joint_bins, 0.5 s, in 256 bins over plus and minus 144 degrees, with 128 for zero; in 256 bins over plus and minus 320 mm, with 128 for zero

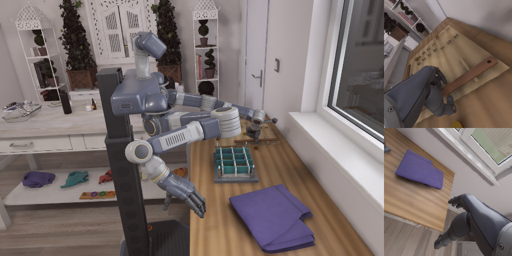R joints 45 101 89 111 -75 -115 -135, 140 -527 202, 0 0 -100, 96 -27 0, 96, tips 15 -12 123, 21 106 124, 4 106 125, -13 107 122, -28 104 102. L joints 6 72 -84 32 41 -91 113, 650 218 15, 0 0 -100, -13 -99 0, 20, tips 16 -22 107, 17 -71 108, 6 -43 74, -10 -40 66, -21 -39 60. Torso joints 533. Base. Camera 113 -1178 755, 10 91 -40, 99 -13 -5

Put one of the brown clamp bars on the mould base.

128 128 128 128 128 128 128 255 128 128 128 128 128 128 128 128 128 128 128 128 128 128 128 128 128 128 128 128 128 128 27 128 126 128 129 132 128 128 128 128 128 128 128 128 128 128 128 128 128 128
